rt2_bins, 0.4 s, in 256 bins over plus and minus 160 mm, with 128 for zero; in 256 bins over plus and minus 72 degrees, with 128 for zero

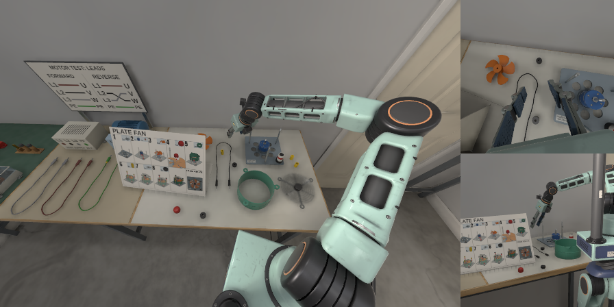R 544 304 155, 36 32 -88, 66 -75 0, 56. Base. Camera -8 158 710, 59 19 -79, 30 -95 0

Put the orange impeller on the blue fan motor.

0 126 213 105 133 123 153 151 128 128 128
